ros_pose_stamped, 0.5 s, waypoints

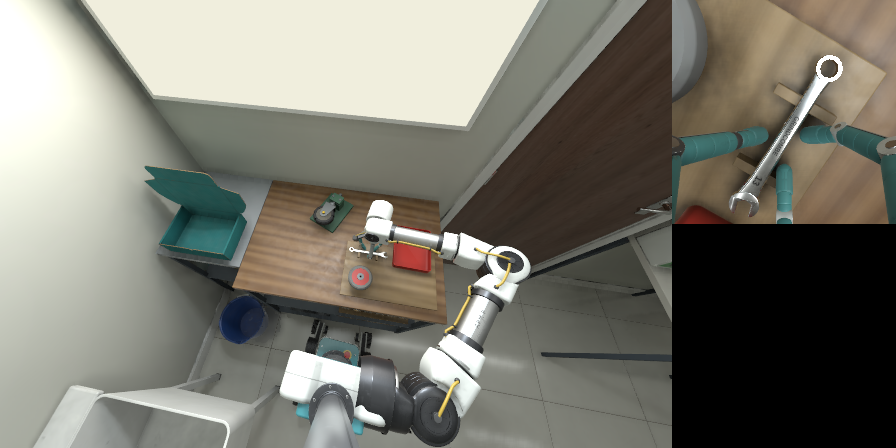R 514 -46 27, -6 -1 -100, 100 6 -6, 34, tips 0 -23 199, 20 12 199, -20 12 199. Camera 107 9 969, 47 11 -87, 23 -97 0
pose: {position: {x: 0.5137, y: -0.0456, z: 0.0271}, orientation: {x: -0.685, y: -0.728, z: 0.024, w: 0.020}}
gripper: {position: 0.0336}
thumb: {thumb_x: 0.0000, thumb_y: -0.0233, thumb_z: 0.1995}
index: {index_x: 0.0199, index_y: 0.0118, index_z: 0.1994}
middle: {middle_x: -0.0200, middle_y: 0.0119, middle_z: 0.1993}

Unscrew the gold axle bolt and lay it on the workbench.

pose: {position: {x: 0.5223, y: -0.0279, z: 0.0897}, orientation: {x: -0.720, y: -0.693, z: 0.023, w: 0.021}}
gripper: {position: 0.0278}
thumb: {thumb_x: 0.0000, thumb_y: -0.0193, thumb_z: 0.1995}
index: {index_x: 0.0170, index_y: 0.0098, index_z: 0.1994}
middle: {middle_x: -0.0170, middle_y: 0.0099, middle_z: 0.1993}
